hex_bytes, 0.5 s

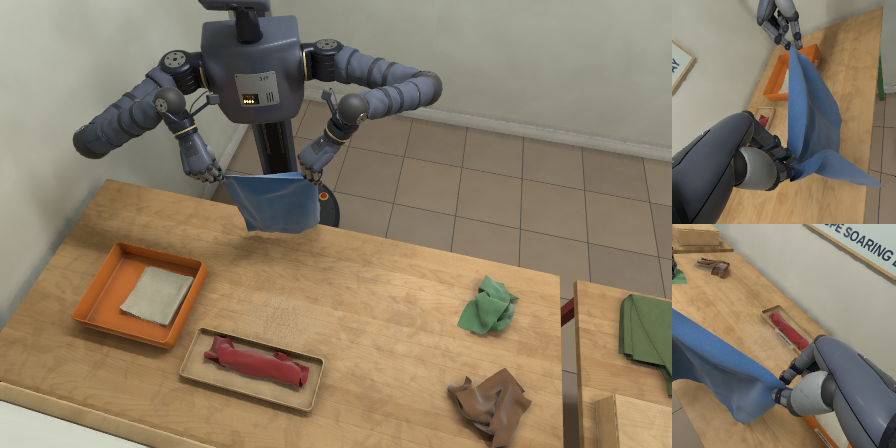R -317 886 709, 28 96 7, 22 0 -97, 0, tips 14 38 125, 16 52 126, 6 45 63, -10 43 56, -22 42 51. L -68 885 716, 0 100 0, 88 0 47, 0, tips 13 -39 125, 21 -50 125, 5 -47 125, -12 -46 122, -28 -49 110. Base. Camera 1219, -1 85 53, 100 1 0

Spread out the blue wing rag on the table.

7BE7E88ED7F17CE7FDFFF80080080080080080080080080080080080080080080080C8018F780B7F589FFFF800800800800800800800800800800800800800800800800800800
